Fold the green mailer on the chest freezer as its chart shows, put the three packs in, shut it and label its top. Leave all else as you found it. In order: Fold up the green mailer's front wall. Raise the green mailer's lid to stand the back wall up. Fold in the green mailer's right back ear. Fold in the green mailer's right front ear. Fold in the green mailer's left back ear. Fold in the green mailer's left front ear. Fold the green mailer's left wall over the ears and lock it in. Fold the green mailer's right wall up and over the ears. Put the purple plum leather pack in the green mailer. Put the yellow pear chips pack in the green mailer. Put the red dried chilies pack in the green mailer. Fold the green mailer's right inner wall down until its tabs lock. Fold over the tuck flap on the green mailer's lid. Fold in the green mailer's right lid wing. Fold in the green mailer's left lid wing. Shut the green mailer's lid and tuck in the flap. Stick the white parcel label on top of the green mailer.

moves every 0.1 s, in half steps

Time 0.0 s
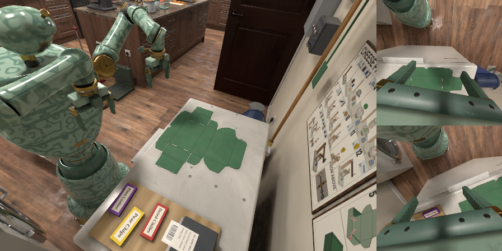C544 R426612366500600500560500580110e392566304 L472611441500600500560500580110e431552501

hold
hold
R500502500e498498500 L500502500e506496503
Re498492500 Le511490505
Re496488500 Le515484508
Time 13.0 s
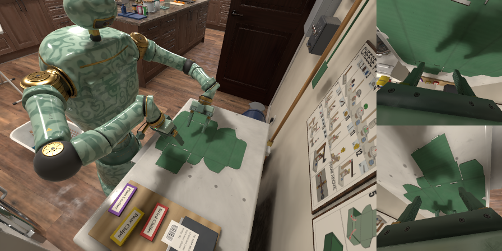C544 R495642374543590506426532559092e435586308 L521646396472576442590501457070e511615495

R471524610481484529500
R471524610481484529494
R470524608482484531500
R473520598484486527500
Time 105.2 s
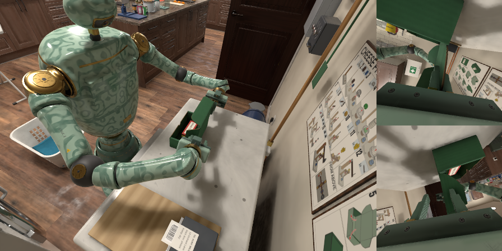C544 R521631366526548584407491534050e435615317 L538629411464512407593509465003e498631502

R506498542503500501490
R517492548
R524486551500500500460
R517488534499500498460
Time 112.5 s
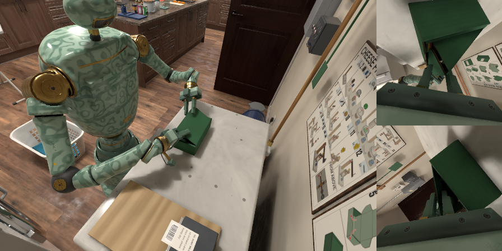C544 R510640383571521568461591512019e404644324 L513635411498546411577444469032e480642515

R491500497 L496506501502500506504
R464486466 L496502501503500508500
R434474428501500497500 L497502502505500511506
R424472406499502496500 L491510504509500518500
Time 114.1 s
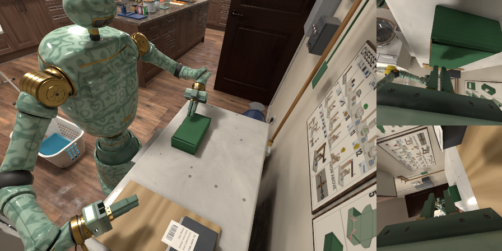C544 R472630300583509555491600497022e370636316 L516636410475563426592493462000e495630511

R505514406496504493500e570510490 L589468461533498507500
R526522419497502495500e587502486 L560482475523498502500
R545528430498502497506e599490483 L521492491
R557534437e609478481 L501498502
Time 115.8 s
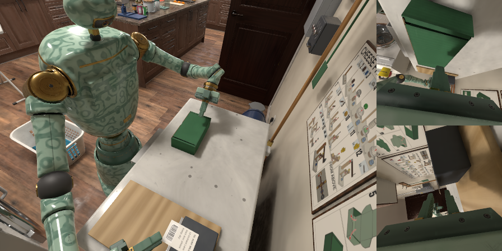C544 R492639280584507554494600496028e406632312 L526632405474571435593499462000e507621499

R525500517
R517500511
hold
hold
R497498499500500500472
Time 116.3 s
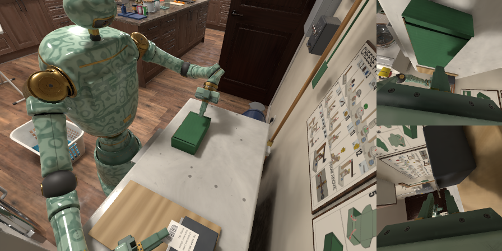C544 R496640283584507553494600496028e408633314 L526632405474571435593499462000e507621499

hold
hold
hold
hold
hold
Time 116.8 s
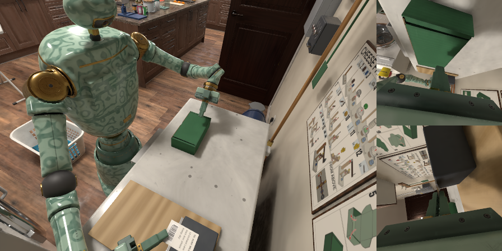C544 R496639283584507553494600496000e408633313 L526632405474571435593499462000e507621499

R498498501
R488490508
R475480514
R463474524
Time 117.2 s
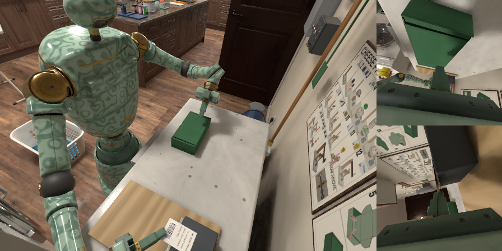C544 R494638284584507553494600496000e405635314 L526632405474571435593500462000e507621499

R457474537
R456474546
R456474546
R470482531
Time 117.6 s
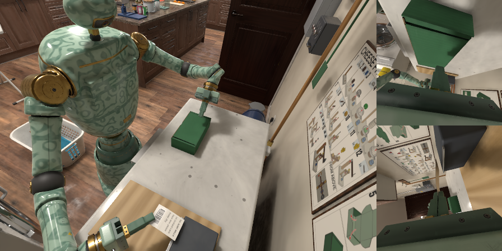C544 R486633292584508553494600495000e392642318 L526632405474571434593500462000e507621499

hold
hold
hold
hold
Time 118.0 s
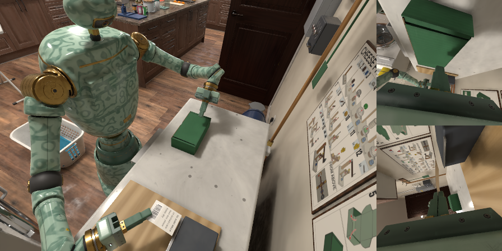C544 R483631295584507553494600496000e390642319 L526632405474571435593500462000e507621499

hold
R509500551502500503500
R521500601503500505500
R524498625504500507500
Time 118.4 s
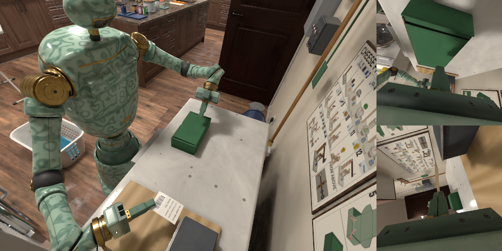C544 R486632305584508554492600497000e388646324 L526632405474571435593500462000e507621499

R524498625504498507500
R523500623503498508500
R525500622503498508500
R524500625504500507500
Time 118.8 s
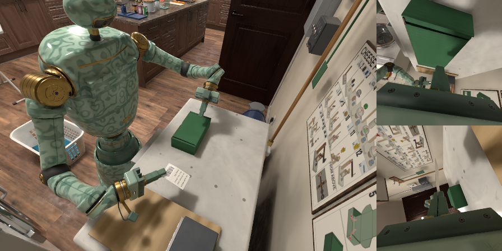C544 R491632332583512554486599499000e387653334 L526632405474571435593499462000e507621499

R523500623504500507500
R523498623504498507500e517524556
R526498624504498507500e527522559
R526500624503498508500e530520564
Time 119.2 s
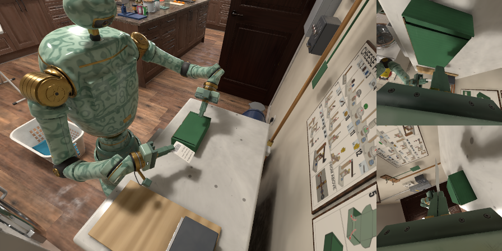C544 R497632358582515555481598502000e390658346 L526632405474571435593499462000e507621499

R523500623503498508500e530518569
R523500619503500508500e530514576
R524504613503500508500e530510579 L497502495
R521516594e519506573 L490514471501502502500
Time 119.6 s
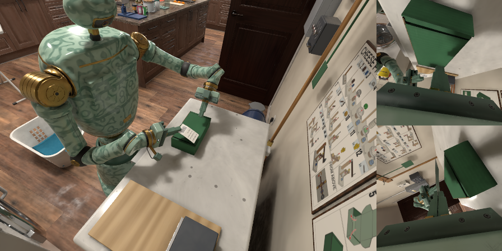C544 R502633384581518556476597504000e397661363 L526633405474571435593499462000e507621498

R516528568502500503500e505504559 L482528443501504502500
R512536540e495502539 L478534430500504500500
R506536520e491500520 L480534439
R504522509e493500507 L485536462498502501500
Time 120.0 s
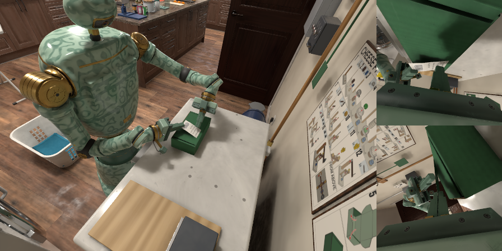C544 R505639394581519556474596505000e396662372 L522639394471571436592501460000e506625487

R499508503500500500513e498500501 L492536484
L497522495
hold
hold
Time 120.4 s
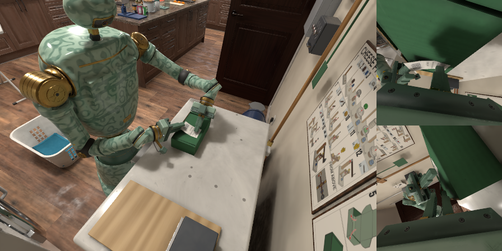C544 R505640395581519556474596505013e396662372 L521643390471570435591500459000e505627486

R497500499
R476494499
R452488493
R446480461e458500468
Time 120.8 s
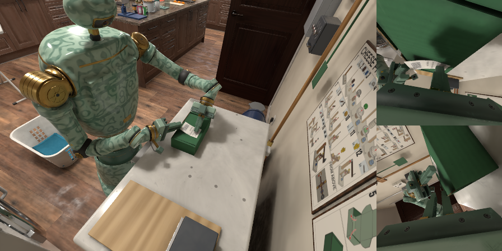C544 R500639395581519556474596505013e391662371 L521643390471570434591500459000e505628486

R454474425500498500523e468496437 L497510499
R470464400e486490409 L487498506
R486456387499500498526e502484394 L476486511
R493452383499500498500e508476392 L468488514
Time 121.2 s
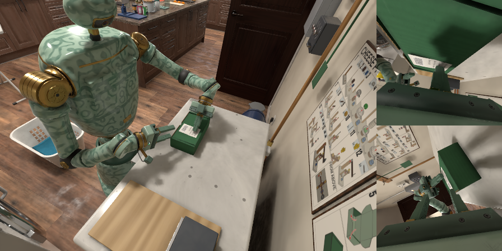C544 R493634378581519556474596505051e387660354 L520642391471570435591501459000e505627488

R497454392e510470405 L467502515
R500470433 L480516510
R501488476 L492518505
L486496507
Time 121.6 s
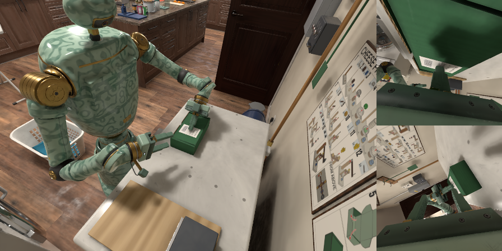C544 R492626360580519556474596505060e389656341 L515643393471570435591500460000e503629491

L473484513
L469486515
L469502515
L479518509500500500500
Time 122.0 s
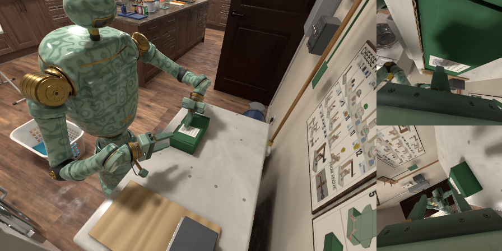C544 R492626360581519556474597505060e389656341 L508642396471571436591501459000e502629495

L492522503
L498506501
L502490503502500499510e503498498
L510464520502500499509e513482508
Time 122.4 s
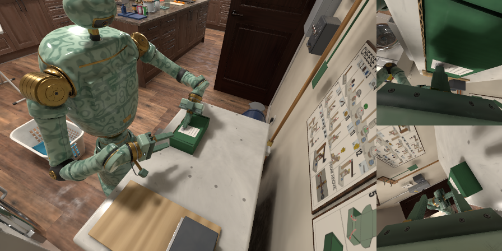C544 R492626360581519556474596505060e389656341 L508643397471571435591500460000e501630495

L521438539500500500526e519462526
L535436565e516454547
L545444583501500502540
L549448590501500502540
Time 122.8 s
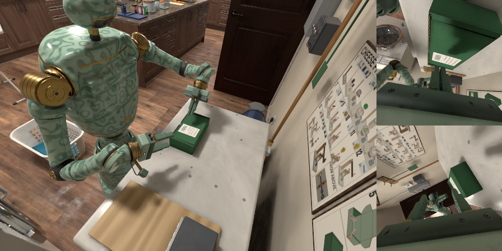C544 R492626360581519556474596505060e389656341 L514631409472571435592500460019e504621505

L550446591500502500540
L548446593500502500520
L545452588
L529470555
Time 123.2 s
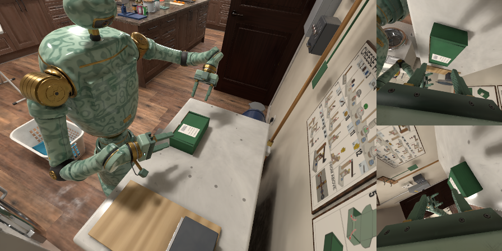C544 R492626360581519556474597505060e389656341 L523620426471571435591500459060e503611518

hold
hold
hold
L500498500
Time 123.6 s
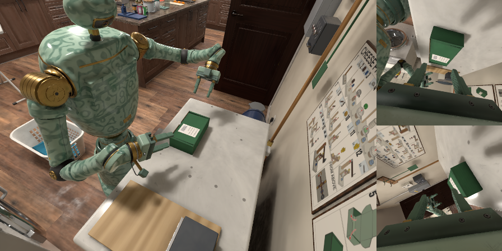C544 R493626360581519556474596505060e389656341 L526618431471571436591500459060e503609519

hold
hold
hold
hold
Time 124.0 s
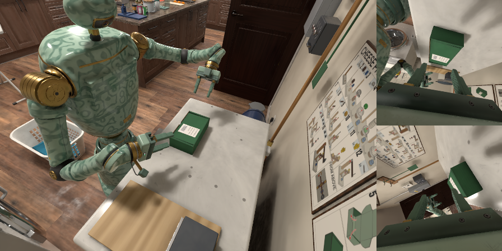C544 R493626360581519556474596505060e389656341 L526618431471571436591500459060e503609519

hold
hold
hold
hold
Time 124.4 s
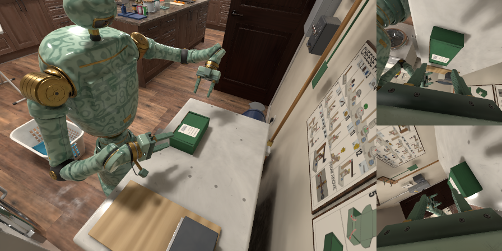C544 R493626360581519556474596505060e389656341 L526618431471571436591500459060e503609519

done
